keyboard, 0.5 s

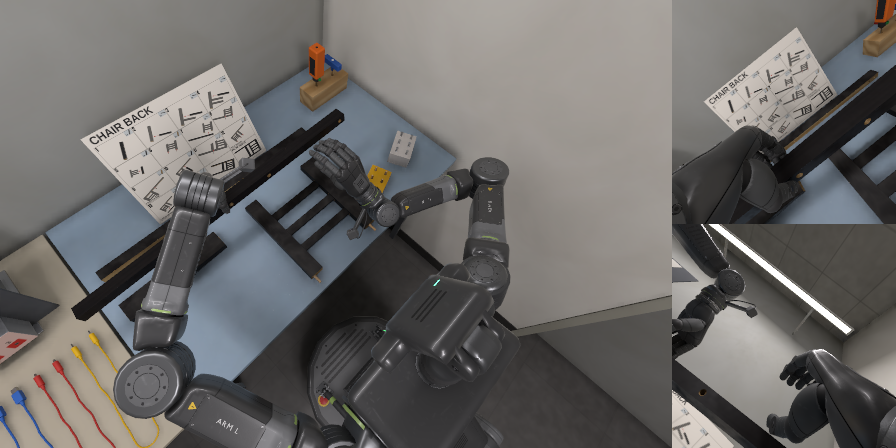R -3 641 477, -80 -1 60, -13 -97 -18, 50, tips 15 14 124, 21 80 125, 4 79 125, -12 80 121, -27 82 109. L -232 701 376, 14 99 -1, 61 -10 -78, 25, tips 15 -27 124, 19 -67 126, 4 -66 125, -13 -66 121, -28 -64 109. Base. Camera 930, 6 90 43, 100 -7 0

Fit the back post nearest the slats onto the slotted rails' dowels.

R> a4 f8 w24 k15 e3 l13 x4 thumb 0 1 0 index 0 -1 0 middle 0 -2 0 little 0 -1 0 L> a8 f73 s31 i3 e1 j7 x15
